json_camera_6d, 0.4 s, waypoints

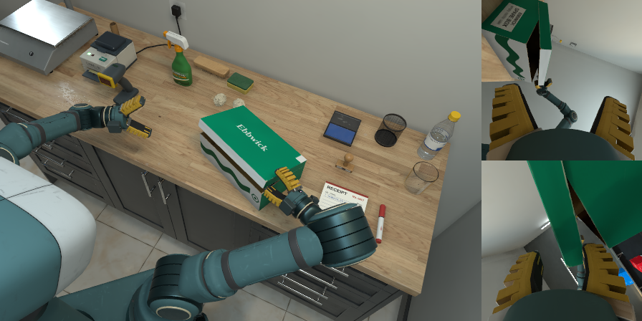R 99 60 1028, -65 -64 42, -38 74 55, 53. L -286 -131 1090, 100 1 2, 2 -71 -71, 83. Camera 1045, 3 -57 -82
{"right": {"position": [0.099, 0.060, 1.028], "rotation": [0.663, -0.195, 0.723, -0.379, 0.745, 0.549], "gripper": 0.053}, "left": {"position": [-0.286, -0.131, 1.090], "rotation": [-0.007, -0.709, 0.705, 0.016, -0.705, -0.709], "gripper": 0.083}}

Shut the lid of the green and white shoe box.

{"right": {"position": [0.137, 0.076, 0.975], "rotation": [0.661, -0.193, 0.725, -0.382, 0.745, 0.547], "gripper": 0.052}, "left": {"position": [-0.286, -0.131, 1.090], "rotation": [-0.007, -0.709, 0.705, 0.016, -0.705, -0.709], "gripper": 0.083}}
